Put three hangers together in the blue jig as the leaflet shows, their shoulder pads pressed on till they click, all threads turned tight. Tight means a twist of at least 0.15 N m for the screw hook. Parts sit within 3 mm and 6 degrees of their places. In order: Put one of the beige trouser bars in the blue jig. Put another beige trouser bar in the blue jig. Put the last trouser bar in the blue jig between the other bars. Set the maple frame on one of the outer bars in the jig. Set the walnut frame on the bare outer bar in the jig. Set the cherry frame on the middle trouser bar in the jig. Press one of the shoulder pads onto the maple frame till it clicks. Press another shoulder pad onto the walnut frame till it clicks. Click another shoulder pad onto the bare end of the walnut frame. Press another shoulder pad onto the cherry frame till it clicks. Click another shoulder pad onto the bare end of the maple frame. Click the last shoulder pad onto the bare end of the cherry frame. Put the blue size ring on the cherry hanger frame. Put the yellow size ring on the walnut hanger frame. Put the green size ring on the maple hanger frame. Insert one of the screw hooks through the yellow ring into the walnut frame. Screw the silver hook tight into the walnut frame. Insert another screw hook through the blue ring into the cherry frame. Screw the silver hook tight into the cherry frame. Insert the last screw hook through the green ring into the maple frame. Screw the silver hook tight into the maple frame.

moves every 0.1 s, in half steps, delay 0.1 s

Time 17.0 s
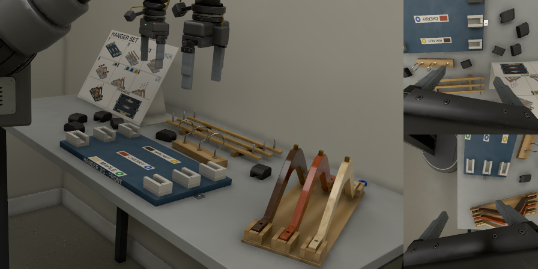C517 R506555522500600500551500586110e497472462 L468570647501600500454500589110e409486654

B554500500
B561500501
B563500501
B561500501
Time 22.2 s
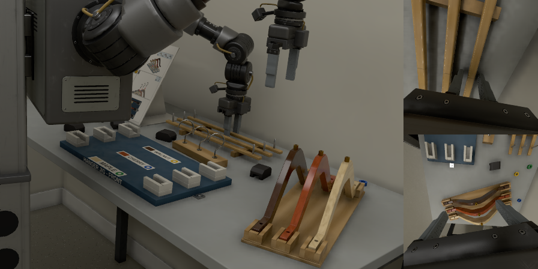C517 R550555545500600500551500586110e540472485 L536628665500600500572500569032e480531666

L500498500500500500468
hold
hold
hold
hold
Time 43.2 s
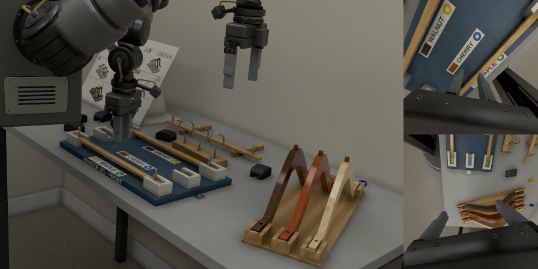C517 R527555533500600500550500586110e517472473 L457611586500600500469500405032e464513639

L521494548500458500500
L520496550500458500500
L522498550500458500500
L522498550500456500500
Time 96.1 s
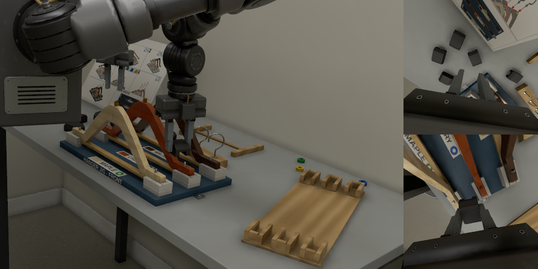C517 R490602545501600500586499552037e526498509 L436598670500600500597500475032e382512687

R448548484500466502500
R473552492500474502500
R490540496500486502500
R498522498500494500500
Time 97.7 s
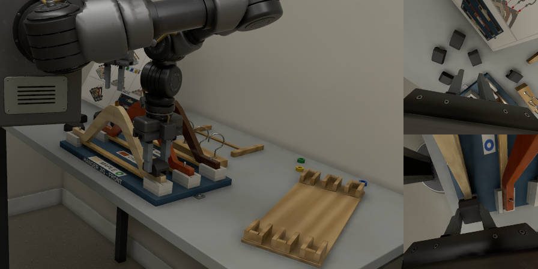C517 R483613543500600501574499567037e526510517 L436598670500600500597500475032e382512687

hold
hold
hold
hold
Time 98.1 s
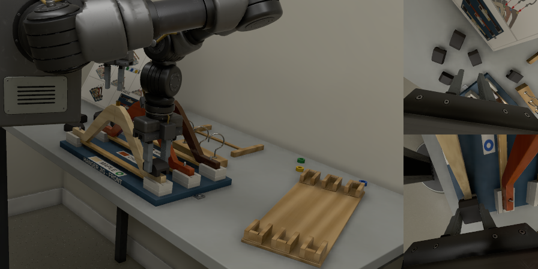C517 R483613543501600501574499567037e527510517 L436598670500600500597500475032e382512687

R500504500
R500498500
R500496500
hold
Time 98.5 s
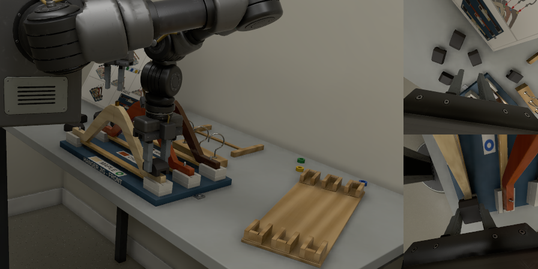C517 R483613543500600500574500567037e526510517 L436598670500600500597500475032e382512687

R500498500
R500502500
R500504500
R500508500
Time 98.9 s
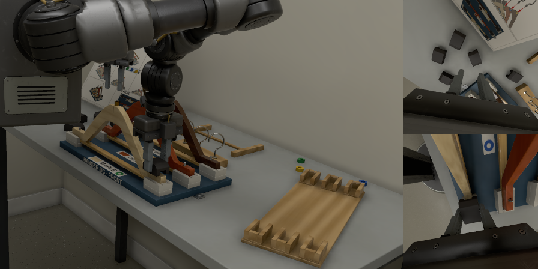C517 R483613543500600500574500567037e526510517 L436598670500600500597500475032e381512687

R500508500
R500510500
hold
hold
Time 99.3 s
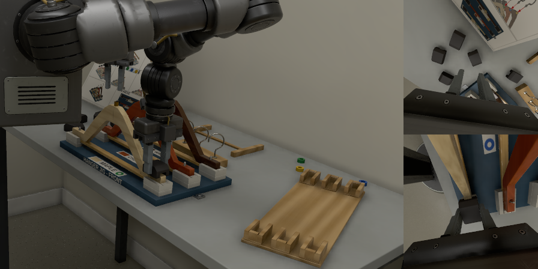C517 R483615543500600500574500567037e527511517 L436598670500600500597500475032e382512687

hold
R500506498
R500510498
R500514500
R500514500e499508506
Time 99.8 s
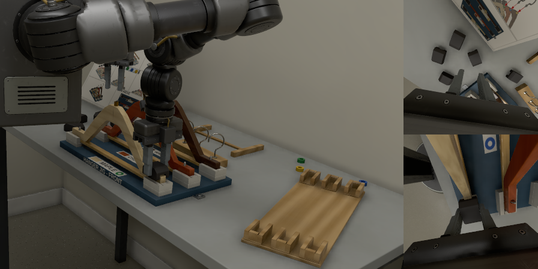C517 R483616543500600500574500567037e527513518 L436598670500600500597500475032e382512687

R500518500
R500524500
hold
R500520500
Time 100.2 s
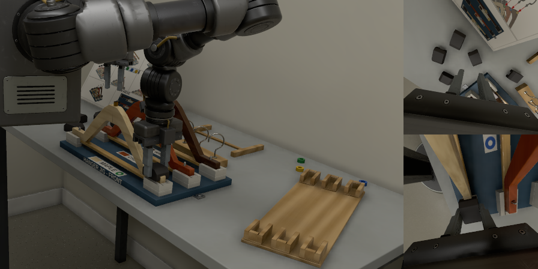C517 R483616543501600500574499567037e527512518 L436598670500600500597500475032e382512687

R500512500
R500502500
R500492500
R500486500
R498484500
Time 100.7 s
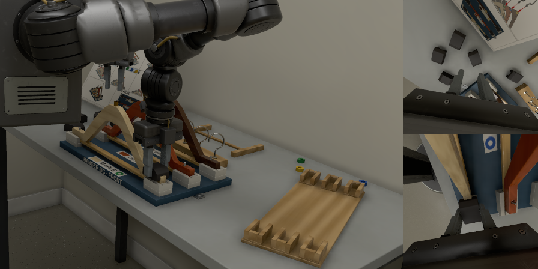C517 R483616543500600500574500567037e527512518 L436598670500600500597500475032e382512687

R498490500
hold
hold
R500506500
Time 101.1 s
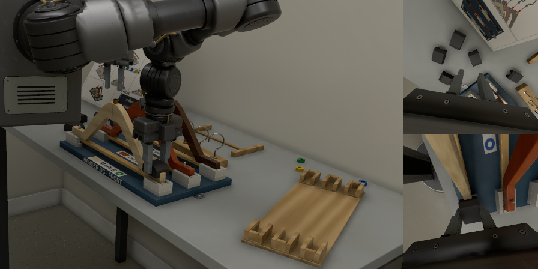C517 R483614543501600499574500567037e526510518 L436598670500600500597500475032e381512687

R500510500
R500510500
R500508500
hold
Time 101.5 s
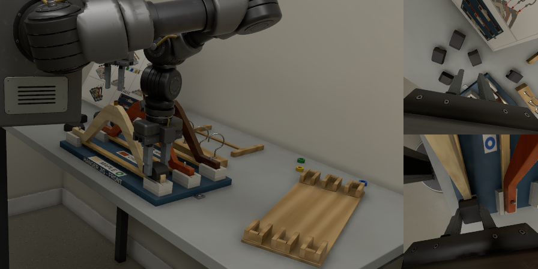C517 R483616543500600500574500567037e526512518 L436598670500600500597500475032e382512687

hold
hold
R500500500500500500521 L500500500500500500526
hold
hold
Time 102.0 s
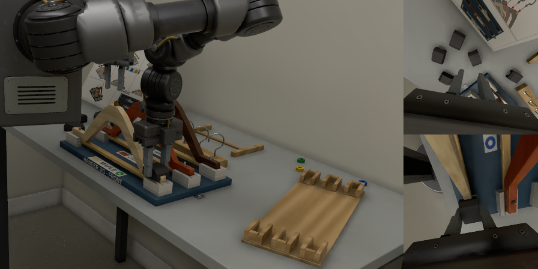C517 R483616543500600500574500567037e527512518 L436598670500600500597500475032e382512687

hold
hold
hold
R500488500 L492502509500502500500
R500468500 L481508527500504500500
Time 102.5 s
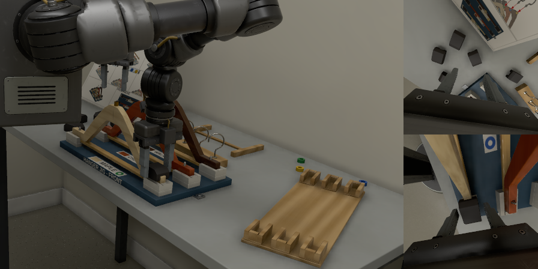C517 R483616543500600500574500567058e527512518 L436598670500600500597500475058e382512687

R500452498500504500500 L467516551500510500500
R501452496500510500500 L454528572500518500500
R508458489500520500500 L452536573500524500500
R522462475500532500500e503456454 L460542562500526500500
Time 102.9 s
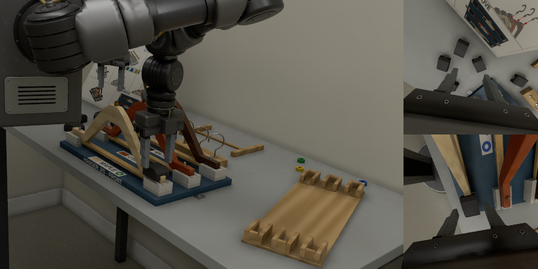C517 R483609542500600500576500565058e526506515 L431601678500600500595500469058e375516687

R539466458500540500500 L475542541500524500500
R554474440500544500500 L487542520502520500500e492512501
R567482426500546502500 L493536507502514500500
R576490415500544502500 L500518502
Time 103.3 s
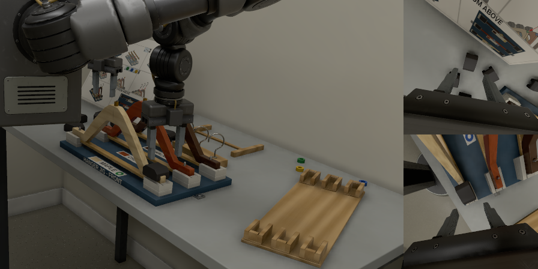C517 R489603536500600500589499546058e528499503 L425609687500600499589500455058e369521687

R581494410500544500500
R581496410498544500500e505504355
R579494411498546500500e492502361
R579492413500546500500e484514360
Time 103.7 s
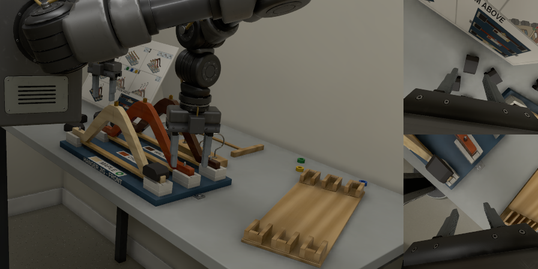C517 R504601519500600500598500518058e532499476 L425611688500600500588500452058e369521688

R579490413500544498500e480528361
R579488413500542498500e474530372
R571488422498538500500
R556490440498530500500
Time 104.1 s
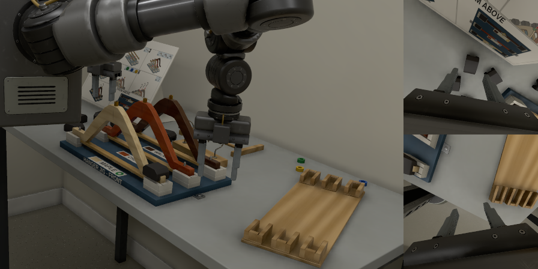C517 R519599503500600501599500488058e528503449 L425611688500600500588500452058e369522688

R537494461498518500500
hold
R505498495
hold
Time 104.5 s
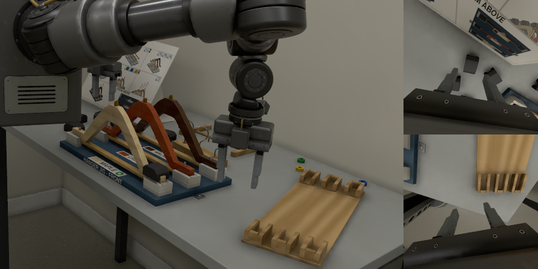C517 R527598494499600500597501474058e524505439 L425611688500600500588500452058e369521688

hold
L500522500
L502546500
L500568502e514532504
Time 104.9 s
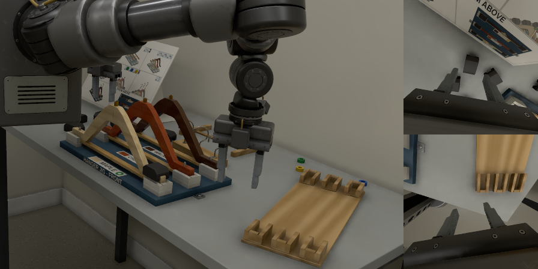C517 R527598494500600500597500474058e524505439 L425614688500600500588500452058e369522688

L502572502e514540504
L500566500e510540504
L500550500e508524503
L500530500
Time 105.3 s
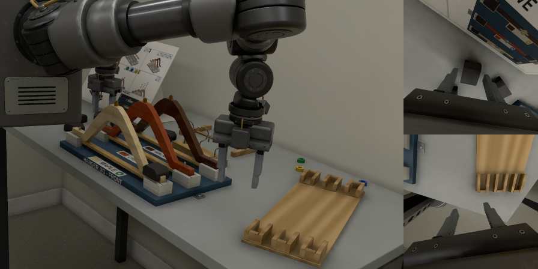C517 R527598494500600500597500474058e524505439 L426626688500600500588500452058e372528688

hold
hold
hold
L498498500500500500460
L498500500500500500460
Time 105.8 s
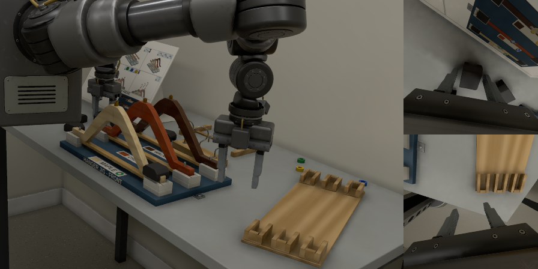C517 R527598494500600500597500474058e524505439 L425629688500600500588500452058e373530689

L500500498500500500460
hold
L500498500500500500460
L500500500500500500490
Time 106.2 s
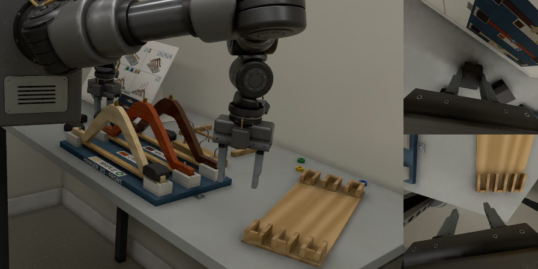C517 R527598494500600500597500474058e524505439 L425629688500600500588500452037e373530689

L500496500500502500490
L500484500500504500490
L500468500500508500500
L501454496500516500500
L503446492500528500500
